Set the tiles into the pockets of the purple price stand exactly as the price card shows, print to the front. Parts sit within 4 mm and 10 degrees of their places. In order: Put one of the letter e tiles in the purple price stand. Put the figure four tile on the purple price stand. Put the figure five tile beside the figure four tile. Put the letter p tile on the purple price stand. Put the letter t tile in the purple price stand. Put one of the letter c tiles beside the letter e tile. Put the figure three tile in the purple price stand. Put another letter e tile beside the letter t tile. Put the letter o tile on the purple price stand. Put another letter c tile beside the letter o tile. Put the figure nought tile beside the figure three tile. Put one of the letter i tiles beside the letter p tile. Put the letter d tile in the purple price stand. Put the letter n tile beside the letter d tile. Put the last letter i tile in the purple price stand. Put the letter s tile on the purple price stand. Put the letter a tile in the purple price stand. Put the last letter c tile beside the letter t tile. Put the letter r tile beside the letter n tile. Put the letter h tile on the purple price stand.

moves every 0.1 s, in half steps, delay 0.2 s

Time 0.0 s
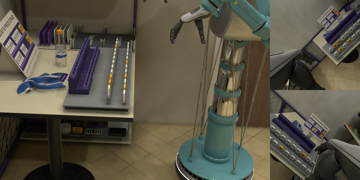C527 R534615746500600500400500504096t515488623i524605624m506606625e593594804 L557615583500600500600500496096t515512623i521394624m504394625e641605583

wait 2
Ri501500500
Ri502500500m501500500
Rm502500500
Rm502500500
hold
Ri501500500
hold
Ri500498501
R500502500t500505501i500491501m500494500
Rt500511501i500486501m500488500
R500504500t500511501i500488500m500488500
R500502500t500513500i500490500m500488500
Rt500512500i500489500m500488500
Rt500512500i500488500m500488500
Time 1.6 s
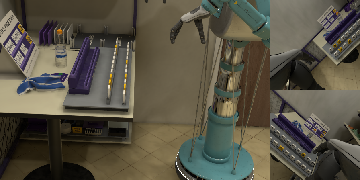C527 R534616746500600500400500504076t515500624i524590625m506593625e593595804 L557615583500600500600500496096t515512623i521394624m504394625e641605583

Rt500512500i500489500m500488500
Rt500511500i500488500m500488500
Rt500510500i500495500m500489500 B503504498
Rt500508500i500495500m500495500 B508513495
Rt500503500m500496500 B515523491
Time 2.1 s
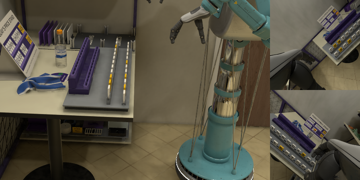C527 R533616746500600500400500505039t515519624i524573626m506573625e593595804 L556614583500600500600500495096t515512623i521394624m504394625e640605582

Rt500503500 B521532488
Rt500503499i500497499m500496499 B526539485
Rt500501500i500499500m500499500 B530545482
Rt500501500 B533550480
Ri500501500 B535553479
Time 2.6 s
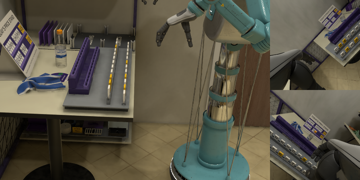C527 R523616734500600500400500510031t515524624i524569625m506569625e585595788 L538615569500600500600500491096t515512623i521394624m504394625e621605565

B536554479
B535552479
B533549480
B530545482
B526540484
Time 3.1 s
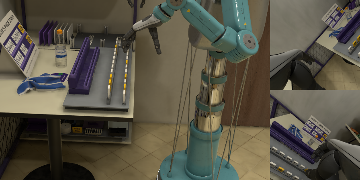C527 R505616715500600500402500518032t515523624i524570625m506570625e572595764 L506615550500600500598500482096t515512623i521394624m504394625e590605539

B522532487
B516523490
B509514494
hold
hold
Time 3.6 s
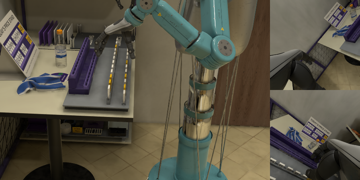C527 R494616705500600500402500522032t515523624i524570625m506570625e563595752 L488615540500600500598500478096t515512623i521394624m504394625e571605525

hold
hold
hold
hold
hold
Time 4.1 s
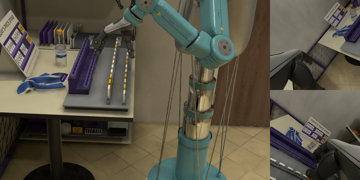C527 R494616706500600500402500522032t515523624i524570625m506570625e563595752 L489615540500600500598500478096t515512623i521394624m504394625e571605526

hold
hold
hold
R500504500 L500504500
R500512500e500522493 L500512500e501510498
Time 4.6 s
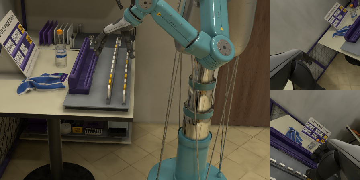C527 R494616705500600500402500522032t515523624i524570625m506570625e563595752 L489615540500600500598500478096t515512623i521394624m504394625e571605525

R500526500e500542490 L500526500e501522496
R500538500e499554492 L500538500e501534496
R499546502e500558493 L500546500e504540498
R500556500e504562491 L500554500e506544502
R500554500e503560492 L500554500e506542502
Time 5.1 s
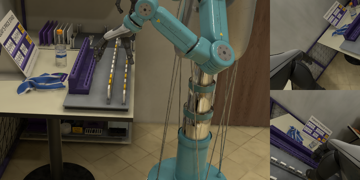C527 R494624706500600500402500522032t515523624i524570625m506570625e564605750 L489623540500600500598500478096t515512623i521394624m504394625e572612525

R500546500e499554494 L500548500e502542501
R498542499e496552495 L500542500e498540499
R500544500e496552495 L500542500e498540499
R500544500e496552495 L500542500e498540499
R500542500e495552497 L500544500e499542502
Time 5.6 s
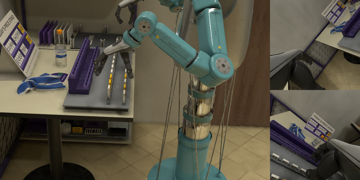C527 R494637706500600500402500522032t515523624i524570625m506570625e564620748 L489636540500600500598500478096t515512623i521394624m504394625e573623525

R500542500e495552497 L500544500e499542502
R500544500e496554495 L500544500e499542502
R500546500e496554495 L500544500e500540500
R500546500e496554495 L500544500e500540500
R500542500e493554495 L500542500e499540502
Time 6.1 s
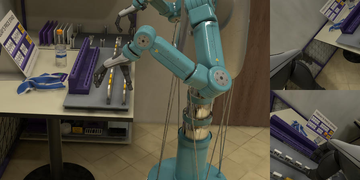C527 R494650706500600500402500522032t515523624i524570625m506570625e563634747 L489649540500600500598500478096t515512623i521394624m504394625e573634526

R500540500e492554494 L500540500e499542502
R500534500e490554493 L500536500e496540499
R500524500e489546492 L500526500e497530498
Re494526491
hold
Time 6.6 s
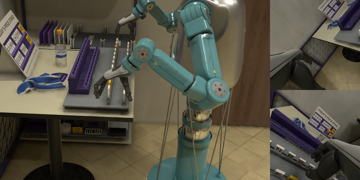C527 R494658705500600500402500522032t515523624i524570625m506570625e561648746 L489657540500600500598500478096t515512623i521394624m504394625e573645526

hold
hold
hold
hold
R501502498
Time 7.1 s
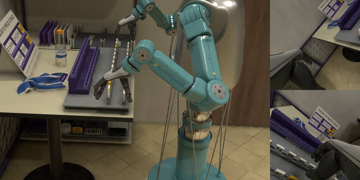C527 R494658706500600500402500522032t515523624i524570625m506570625e561649745 L489657540500600500598500478096t515512623i521394624m504394625e573645525

R497504490500498503500e497496505
R492510480502492504500e493488513
R491516471503488507500e493478520
R493524465503486507500e493472527
R498534462503486507500e493466530
R506544465499486504500e495464531
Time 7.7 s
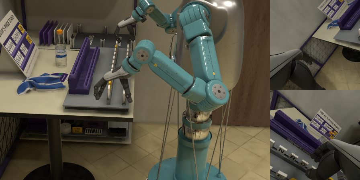C527 R493661701496600502401496516032t515523624i524570625m506570625e559645749 L489657540500600500598500478096t515512623i521394624m504394625e573645525

R514548470499486502500e500462532
R520548480498488499500e502464528
R519542487497490498500e504470525
R517534493497492498500e504478518
R511522498498496496500e503486512
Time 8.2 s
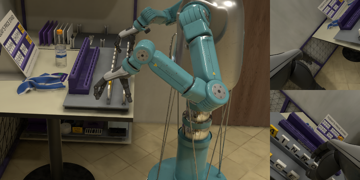C527 R496672693494600502400494504032t515523624i524570625m506570625e559636756 L489657540500600500598500478096t515512623i521394624m504394625e573645525

R506510499e501492506
hold
hold
R500520500
R499540502
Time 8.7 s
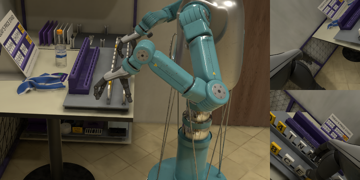C527 R498676692496600500400496501032t515523624i524570625m506570625e559634757 L489657540500600500598500478096t515512623i521394624m504394625e573645525

R499546502
R500540500
R500522500
R500508500
hold
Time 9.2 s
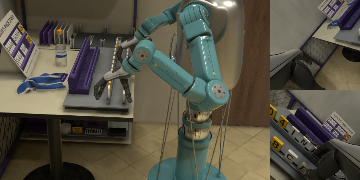C527 R498686693496600500400496502032t515523624i524570625m506570625e561638756 L489657540500600500598500478096t515512623i521394624m504394625e573645525

hold
R500506497t500503500i500498500m500497500
R500512497t500505500i500496500m500495500
R500514500i500496500
R500514500t500504500i500496500m500495500
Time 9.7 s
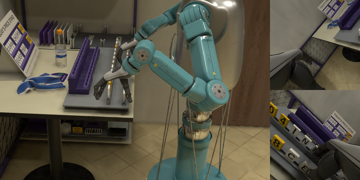C527 R498687692496600500400496501028t515526624i524569625m506568625e561638756 L489657540500600500598500478096t515512623i521394624m504394625e573645525

R500516500t500504500i500496500m500495500
R500516500t500504500i500496500m500495500
R500516500t500504500i500496500m500495500
R500514500t500504500i500496500m500495500
R500510500t500504500i500496500m500495500
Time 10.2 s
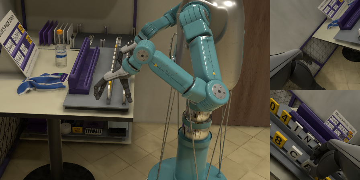C527 R498691692496600500400496502015t516532624i524563625m506560625e562640755 L489657540500600500598500478096t515512623i521394624m504394625e573645525

R500506500499500502500t500504500i500495500m500495500
Rt499504500i500495500m500495500
R500498500t499500500i500495500m500499500
R500482500i500495500
R497462498t500503499i500499500m500498499
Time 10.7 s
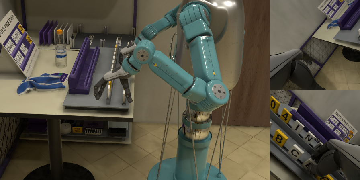C527 R498692692495600500400495502006t515535625i524556626m506555626e563640755 L489657540500600500598500478096t515512623i521394624m504394625e573645525

R483440490t501508498i500499499m500495498e467482498
R466428478t501512496i499498498m500494497e445482488
R445426463t501513496i499496498m500494497
R430432450
R417442444t501511497
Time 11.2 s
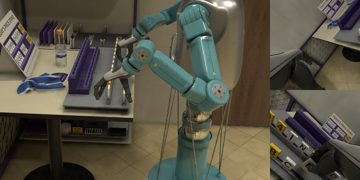C527 R489675686495600500400495502004t516536624i524556625m507554626e553637752 L489657540500600500598500478096t515512623i521394624m504394625e573645525

R413454440
R409466438
R406478435e428480422
R404494434e437478420
R409508438
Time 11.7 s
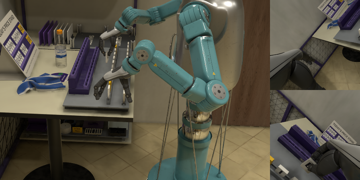C527 R468666672496600500400496502004t516536624i524556625m507554626e531633733 L489657540500600500598500478096t515512623i521394624m504394625e573645525

R426518449
R447522464
R473516483
R491508496
hold
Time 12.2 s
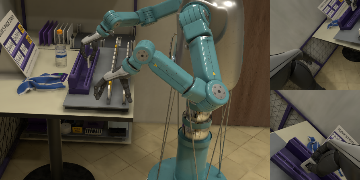C527 R451669660496600500400496502004t516537624i524556625m507554626e523631717 L489657540500600500598500478096t515512623i521394624m504394625e573645525

hold
hold
hold
R501538498502492501500
R502570497500486503500
R501570498500488503500
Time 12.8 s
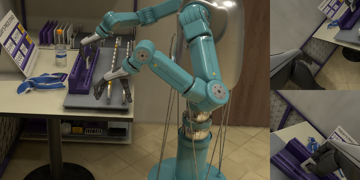C527 R451672660495600500400495499004t516537624i524556625m507554626e523632717 L489657540500600500598500478096t515512623i521394624m504394625e573645525

R500548500
R501530498
R500518500
R500510500
hold
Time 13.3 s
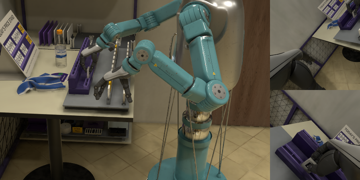C527 R451684659494600500400494494004t516537624i524556625m507554626e526637717 L489657540500600500598500478096t515512623i521394624m504394625e573645525

hold
Rt500508497m499496498
R500502500t500503499i500499499m500498499
Rt500499500i500501500m500501500
Rt500499500i500502500
R500498500t500498500i500502500m500502500
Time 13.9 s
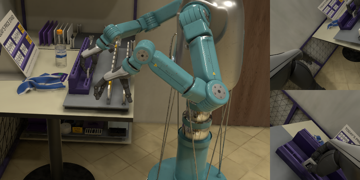C527 R451685659494600500400494494005t516535624i524556625m507555626e527637717 L489657540500600500598500478096t515512623i521394624m504394625e573645525

R500494500t500498500i500503500m500503500
R500484500t500494500i500506500m500508500
R503474500t500493500i500507500m500510500e493484507
R515464493500502500500t500495500i500506500
R532460486500504500500m500504500
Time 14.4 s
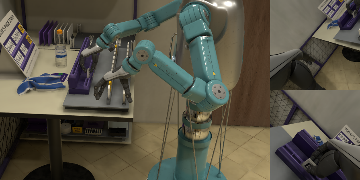C527 R451682659494600500400494494018t516530625i524562625m507562626e526636718 L489657540500600500598500478096t515512623i521394624m504394625e573645525

R560474474500504497500
R583492466500506497500
R593508463501506498500
R590518463501506498500e519530491
R571520470e514524490
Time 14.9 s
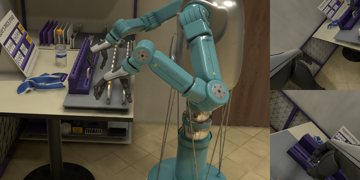C527 R471678652495600500400495499024t515528624i524566625m507566626e529639718 L489657540500600500598500478096t515512623i521394624m504394625e573645526

R550514479498504499500e510518490 L500500500
R525506489
R508502496
hold
hold
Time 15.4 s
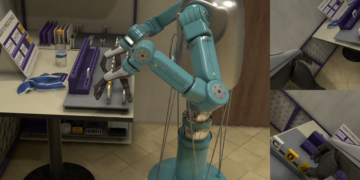C527 R480680648495600500400495502024t515528624i524566625m507566626e531643717 L489657540500600500598500478096t515512623i521394624m504394625e573645525

R501518498t500504500i500498501m500496500
R501536498t500506500i500496501m500494500
R500536500i500495500m500494500
R500522500t500505500i500493500m500494500
R500512500t499505500i500493500m500494500
Ri500494500m500494500
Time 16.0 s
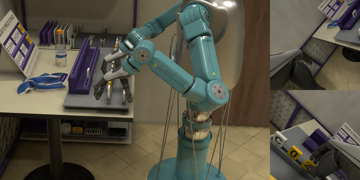C527 R480686648495600500400495502013t516533625i524562626m507561626e533646716 L489657540500600500598500478096t515512623i521394624m504394625e573645525

Rt500505500i500492499m500494499
R500498500t500502499i499497499m500498499
R500482500t501507497i499497498m499498498
R499462502t501512496i498496498m499496497
R496440509t502512496
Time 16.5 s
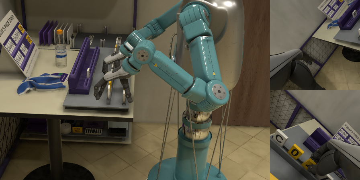C527 R480686648495600500400495502005t515535625i524555626m507555626e533646716 L489657540500600500598500478096t515512623i521394624m504394625e573645525

R492428521e478466517
R481420543t501510497i499494498m500495498
R472422566
R467432584501500498500
R464444592
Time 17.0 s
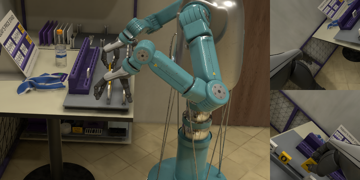C527 R477669654495600499400495502004t515537624i524555626m507556625e529638723 L489657540500600500598500478096t515512623i521394624m504394625e573645526

R462454598
R460462601
R457470605e523466563
R459474606e524466559
R458480607e527472551
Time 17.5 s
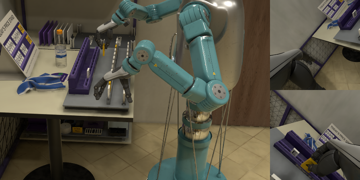C527 R465655682496600500400496501004t515537624i524555626m507556625e533629740 L489657540500600500598500478096t515512623i521394624m504394625e573645526

R458484607e526476543
R458488607e523478536
R458490607e521482530
R458494607e515480523
R458498607
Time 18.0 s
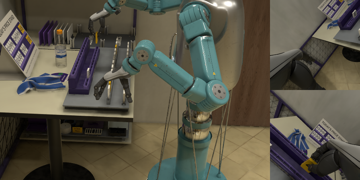C527 R455651708496600500400496501004t515537624i524555626m507556625e539622751 L489657540500600500598500478096t515512623i521394624m504394625e573645526

R458504607
R456508606
R456514606
R460518601
R469520581
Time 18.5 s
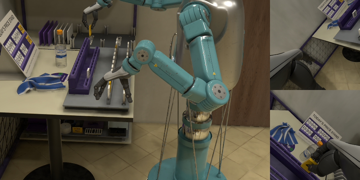C527 R442653739496600500400496501004t515537624i524555626m507556625e539618752 L489657540500600500598500478096t515512623i521394624m504394625e573645526

R478520555
R489510526
R497502508502500501500
hold
R500502500
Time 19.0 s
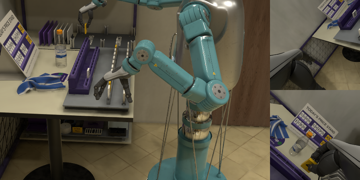C527 R437656752496600500400496501004t515537624i524555626m507555625e535616750 L489657540500600500598500478096t515512623i521394624m504394625e573645526

R500502500
R500506500
R501536498499502502500
R501566496499504502500
R500566497
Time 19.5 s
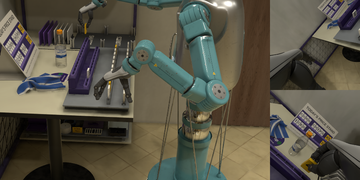C527 R437657752495600500400495502004t515537624i524555626m507556625e535618749 L489657540500600500598500478096t515512623i521394624m504394625e573645526

R500546500
R502530501
R500520500
hold
hold
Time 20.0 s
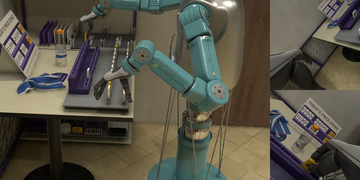C527 R438670752495600500400495503004t515537624i524555626m507555625e536623747 L489657540500600500598500478096t515512623i521394624m504394625e573645526

R501500498
hold
hold
Rt501508498i499496499m499496499
R500502500t500503499i500499499m500499499
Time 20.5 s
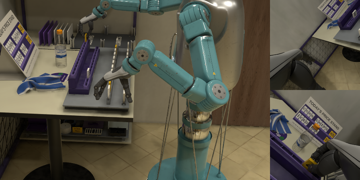C527 R438671752495600500400495503004t515537624i524555626m507556625e536623747 L489657540500600500598500478096t515512623i521394624m504394625e573645526

Rt500499500i500501500m500501500
R500500500t500499500i500501500m500501500
R500498500t500498500i500502500m500502500
R500494500t500498500i500503500m500503500
R500482500t500494500i500507500m500506500
R502470501t500493500i500509500m500508500
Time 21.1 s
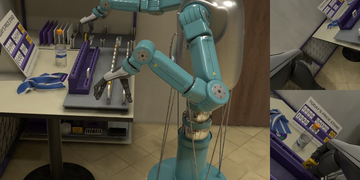C527 R438671752495600500400495503008t515534625i524557626m507558626e536623747 L489657540500600500598500478096t515512623i521394624m504394625e573645526

R522456501e525486530
R548452502e548488549
R579474503500498500500i499501500e577500560
R602506502e599510561
R609534502e605512556
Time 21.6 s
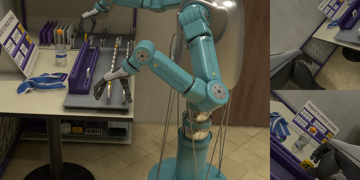C527 R447662752494600500400494503024t515528624i524566626m507566626e545621757 L489657540500600500598500478096t515512623i521394624m504394625e573645526

R606548502
R600560500500498497500
R593564500
R576558500
R553546501
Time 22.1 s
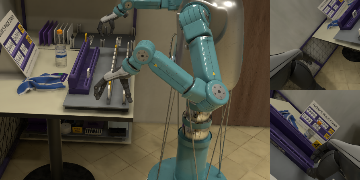C527 R471672753494600501400494502024t515527624i523566626m507566626e571622768 L489657540500600500598500478096t515512623i521394624m504394625e573645525

R527526500
hold
hold
hold
R500518500t500506500i500494500m500494500
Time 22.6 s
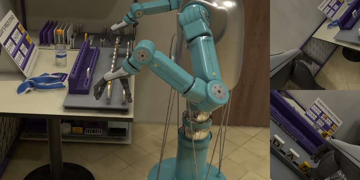C527 R481680753495600500400495502024t515527624i523566626m507566626e577622769 L489657540500600500598500478096t515512623i521394624m504394625e573645525

R500534500
R500534500i500494500m500494500
R499522502t500505500i500494500m500494500
R500512500t500505500i500494500m500494500
R500506500i500494500m500494500
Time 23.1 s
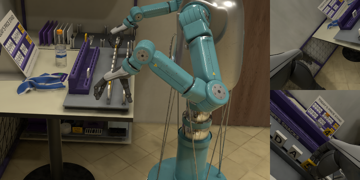C527 R481687753495600500400495501009t515534625i524558626m507558626e577624768 L489657540500600500598500478096t515512623i521394624m504394625e573645525

Ri500493500m500494500
R500498500t501503499i500498499m499498499
R500482500t501508497i499497498m499497498
R496464502t502513496i499497498m499496497
R473446507i499496498
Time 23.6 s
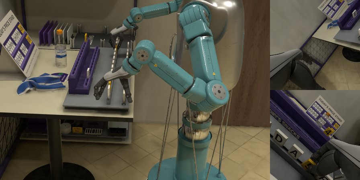C527 R481686753495600500400495502005t515535625i524555626m506555626e577624768 L489657540500600500598500478096t515512623i521394624m504394625e573645525

R446438510t501512496i499494497m500495497
R425432515
R416428518i499494498
R409428521
R406432521
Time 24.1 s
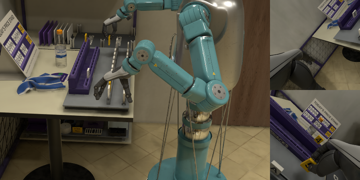C527 R467669756495600500400495502004t515537624i524555625m507555625e565622766 L489657540500600500598500478096t515512623i521394624m504394625e573645525

R402440523e401470459
R403452522
R417474520
R435496515
R464504509
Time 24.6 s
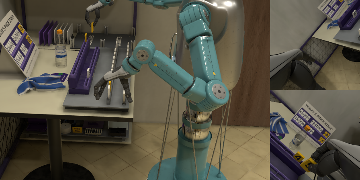C527 R442655761496600500400496501004t515537624i524555626m507555625e539615754 L489657540500600500598500478096t515512623i521394624m504394625e573645525

R488504503
hold
hold
R500538500504500501500
R501570498507498500500
